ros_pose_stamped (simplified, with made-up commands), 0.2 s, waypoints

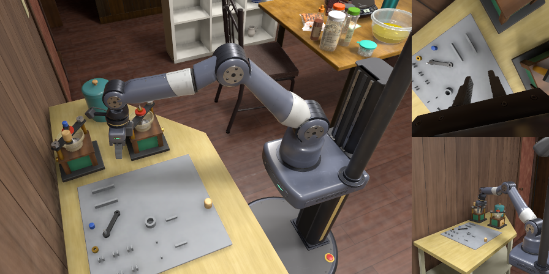R 686 -127 175, 16 3 -99, -18 -98 -6, 34. Base. Camera 645 656 977, -22 -67 -71, -95 33 -1
pose: {position: {x: 0.6857, y: -0.1274, z: 0.1747}, orientation: {x: -0.992, y: 0.092, z: -0.078, w: 0.024}}
gripper: {position: 0.0339}
base: {forward: 0.0000, left: 0.0000, turn_left: 0.000}

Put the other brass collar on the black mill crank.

pose: {position: {x: 0.7155, y: -0.0796, z: 0.1517}, orientation: {x: -0.993, y: 0.052, z: -0.103, w: 0.027}}
base: {forward: 0.0000, left: 0.0001, turn_left: 0.000}
